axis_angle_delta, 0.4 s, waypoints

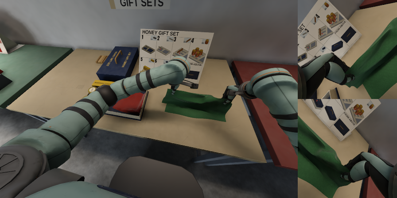R 503 -262 101, -15 0 -99, 99 -3 -15, 0, tips 12 30 105, 19 41 105, 5 42 105. L 515 -18 103, -15 1 -99, -99 3 15, 0, tips 13 -28 104, 17 -40 105, 4 -39 105. Base. Camera 164 17 512, 56 16 -82, 22 -97 -4

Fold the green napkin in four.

right position: -4.0 -1.3 1.3; rotation: -0.01 0.22 0.98 1.9; thumb: 0.3 2.2 -0.9; index: -0.3 -1.2 -0.6; middle: -0.1 -0.7 -0.3
left position: -4.8 -1.1 1.3; rotation: -0.10 0.12 0.99 1.9; gripper: 0.0; thumb: 0.2 -2.1 -0.8; index: 0.0 1.3 -0.6; middle: 0.0 0.5 -0.3
